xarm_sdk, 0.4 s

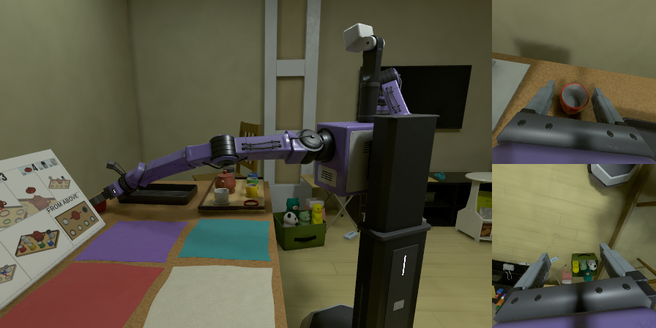R 474 -491 259, 0 0 -100, 0 100 0, 94. L 376 961 52, 37 80 -47, 91 -42 0, 71. Base. Camera -759 782 410, 91 -34 -22, -35 -94 -1
right.set_servo_cartesian([474.3, -491.3, 258.7, -180.0, 0.0, -180.0])
right.set_gripper_position(850)
left.set_servo_cartesian([375.7, 960.7, 51.5, 179.9, -61.8, 65.2])
left.set_gripper_position(642)
base.move(0.0, 0.0, 0.0)

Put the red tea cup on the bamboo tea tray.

right.set_servo_cartesian([474.3, -491.7, 258.4, -180.0, 0.0, -180.0])
left.set_servo_cartesian([382.0, 969.1, 44.6, 180.8, -61.9, 64.3])
